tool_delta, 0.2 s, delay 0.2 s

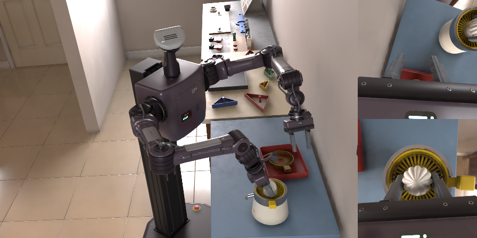R 230 1212 1292, 44 90 2, 5 0 -100, 52. L 381 1122 1423, 7 91 -42, -99 0 -17, 50. Base. Camera 1348, -6 54 84, 99 11 0

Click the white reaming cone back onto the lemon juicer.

R498499503501497500490 L500500500 B500500500
